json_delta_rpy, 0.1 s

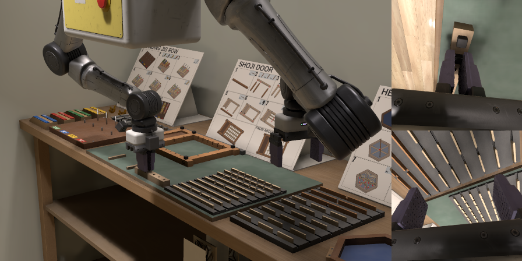R 304 -220 153, 0 0 -100, -96 26 0, 94. L 162 213 45, 0 0 -100, 100 0 0, 10. Base. Camera -652 -1125 581, 57 78 -27, 80 -59 -1

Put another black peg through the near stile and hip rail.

{"left": {"position": {"x": 0.2, "y": 0.3, "z": 7.0}, "grip": 0.00}}
